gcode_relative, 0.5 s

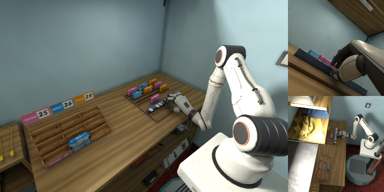R 587 -140 869, 86 10 -50, 50 6 87, 13, tips 21 49 177, 34 83 178, 9 84 178, -14 57 94, -30 56 85. Base. Camera 56 459 1493, 65 -48 -59, -57 -82 4

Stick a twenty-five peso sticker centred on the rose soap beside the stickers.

G91 G1 X5.9 Y1.3 Z-1.4 A-0.1 B-0.1 C0.0 S9.1
M100 (thumb) 0.0 3.8 -1.0
M100 (index) 0.0 -2.0 0.0
M100 (middle) 0.0 -3.2 -0.5
